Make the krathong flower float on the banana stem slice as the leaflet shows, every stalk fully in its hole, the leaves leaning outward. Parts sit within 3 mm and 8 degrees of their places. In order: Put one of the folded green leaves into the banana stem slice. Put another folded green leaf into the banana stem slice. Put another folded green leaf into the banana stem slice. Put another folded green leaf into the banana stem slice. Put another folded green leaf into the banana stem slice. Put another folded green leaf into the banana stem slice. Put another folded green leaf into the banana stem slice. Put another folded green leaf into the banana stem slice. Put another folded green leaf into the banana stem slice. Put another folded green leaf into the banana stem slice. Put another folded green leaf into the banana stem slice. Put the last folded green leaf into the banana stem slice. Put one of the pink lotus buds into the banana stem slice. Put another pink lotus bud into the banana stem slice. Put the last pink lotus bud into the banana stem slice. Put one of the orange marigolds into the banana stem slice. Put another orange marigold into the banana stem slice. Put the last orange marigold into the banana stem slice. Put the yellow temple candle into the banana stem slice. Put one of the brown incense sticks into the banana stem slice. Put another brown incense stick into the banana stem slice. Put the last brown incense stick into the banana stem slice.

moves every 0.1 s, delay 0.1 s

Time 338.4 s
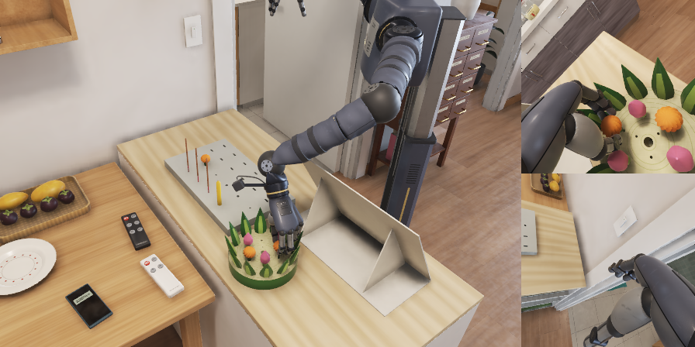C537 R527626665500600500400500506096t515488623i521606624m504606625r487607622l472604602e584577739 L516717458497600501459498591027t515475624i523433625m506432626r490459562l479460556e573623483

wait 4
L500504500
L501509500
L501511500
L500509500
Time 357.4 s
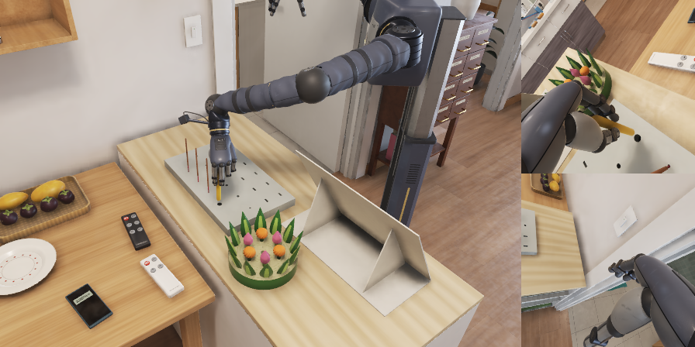C537 R527627665500600500400500506096t515488623i521606624m504606625r487607622l472604602e584577739 L472703512500600500481500598007t516464625i524443626m506442626r490460562l478460556e538624510

L515483446500483500500
L518487441500481500500
L526489442500481500500
L534490447500481499500
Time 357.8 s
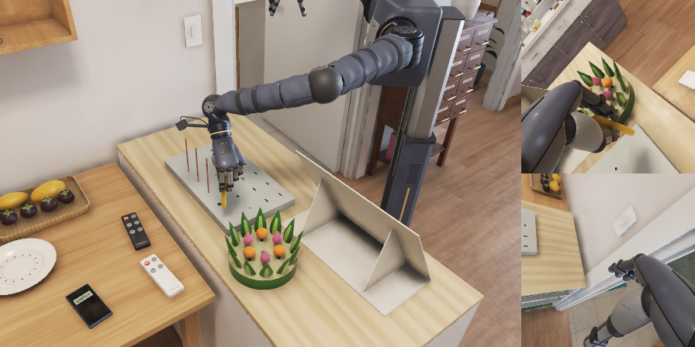C537 R527626665500600500400500506096t515488623i521606624m504606625r487607622l472604602e584577739 L479696489499600500457500590007t516464625i524443626m506442626r490460562l478460556e545622501

L541492453500481500500
L545495458500482500500e531495474
L544502464500484500500e529496478
L537510470500487499500
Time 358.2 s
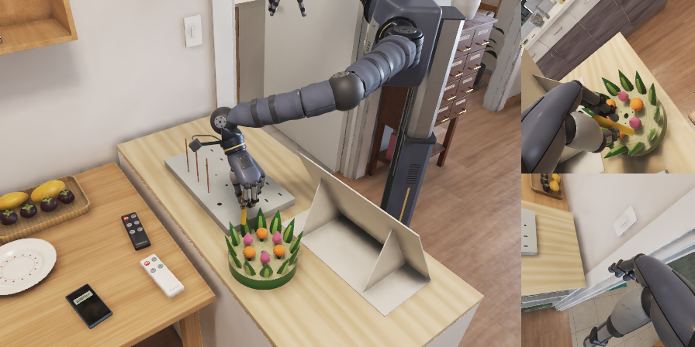C537 R527626665500600500400500506096t515488623i521606624m504606625r487607622l472604602e584577739 L497693470499600500434499575007t516464625i524443626m506442626r490460562l478460556e558620491

L524522481500493499500
L511530491499497500500
L503528498
L500521500
